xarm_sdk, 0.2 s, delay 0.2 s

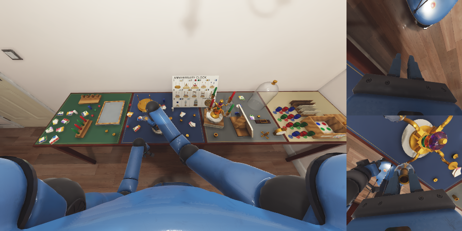R 518 110 959, 1 0 -100, 75 -66 1, 26. L 388 216 752, 0 0 -100, -75 66 0, 21. Base. Head -1 54. Camera 103 -1 1681, 58 -1 -81, -1 -100 0
right.set_servo_cartesian([517.6, 110.0, 959.5, 179.7, -0.1, 48.7])
right.set_gripper_position(238)
left.set_servo_cartesian([388.2, 215.9, 752.3, 179.9, 0.0, -131.1])
left.set_gripper_position(191)
base.move(0.0, 0.0, 0.0)
head.move(-0.6, 54.4)

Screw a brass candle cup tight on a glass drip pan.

right.set_servo_cartesian([517.8, 110.0, 959.1, 180.1, 0.2, 48.7])
right.set_gripper_position(374)
left.set_servo_cartesian([388.2, 215.7, 752.3, 179.9, 0.0, -131.1])
base.move(0.0, 0.1, 0.0)
